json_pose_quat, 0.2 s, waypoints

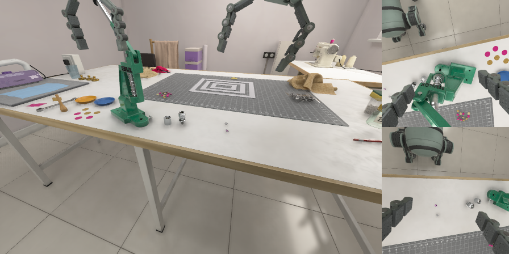R 507 18 226, -12 26 -96, 18 95 24, 116. L 480 373 241, 0 0 -100, 0 100 0, 116. Camera 153 28 270, 81 26 -53, 31 -95 0
{"right": {"position": [0.507, 0.018, 0.226], "rotation": [0.071, -0.083, -0.986, -0.128], "gripper": 0.116}, "left": {"position": [0.480, 0.373, 0.241], "rotation": [0.001, 0.000, 1.000, 0.000], "gripper": 0.116}}

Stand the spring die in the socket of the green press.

{"right": {"position": [0.520, 0.059, 0.182], "rotation": [0.143, -0.172, -0.949, -0.223]}, "left": {"position": [0.480, 0.374, 0.241], "rotation": [0.000, -0.001, 1.000, 0.000]}}
